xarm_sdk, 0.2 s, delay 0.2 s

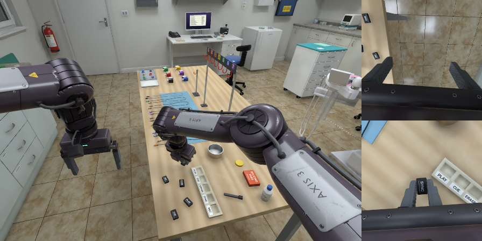R 669 -129 58, 23 -23 -95, -70 -71 0, 19. L 539 159 224, 0 0 -100, 0 100 0, 110. Camera 145 -14 638, 81 -15 -57, -18 -98 0
right.set_servo_cartesian([669.4, -129.5, 58.1, 179.9, -19.0, -44.5])
right.set_gripper_position(149)
left.set_servo_cartesian([539.2, 159.3, 224.4, -180.0, -0.1, -180.0])
left.set_gripper_position(850)

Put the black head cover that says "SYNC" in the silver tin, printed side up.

right.set_servo_cartesian([695.9, -206.0, 88.4, 180.2, -18.9, -27.4])
right.set_gripper_position(0)
left.set_servo_cartesian([539.0, 158.5, 224.6, -180.1, -0.1, -180.0])
